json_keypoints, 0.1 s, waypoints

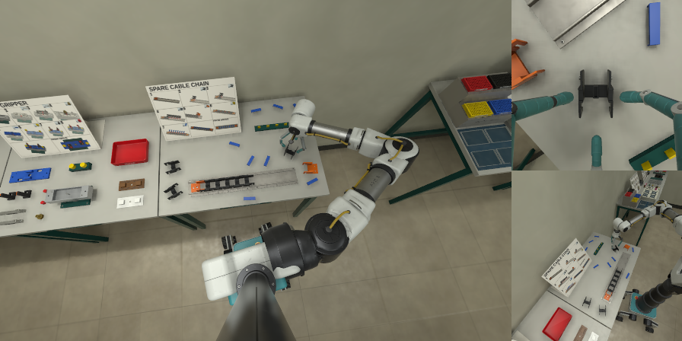R 500 -363 52, 0 0 -100, 96 28 0, 74, tips 0 -44 199, 38 22 200, -37 21 199. Base. Camera 34 -26 1095, 35 -10 -93, -28 -96 0
{"arm": {"points": [500.1, -362.9, 172.1, 455.1, -376.0, 52.1, 545.3, -349.9, 52.2], "thumb": [0.0, -43.6, 199.4], "index": [38.0, 21.8, 199.8], "middle": [-37.0, 21.2, 199.2]}, "base": [0.0, 0.0, 0.000]}

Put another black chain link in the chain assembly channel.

{"arm": {"points": [497.6, -364.3, 164.8, 451.7, -377.6, 45.0, 542.5, -351.6, 44.6], "thumb": [0.0, -44.2, 199.4], "index": [38.6, 22.5, 199.8], "middle": [-36.8, 21.1, 199.0]}}
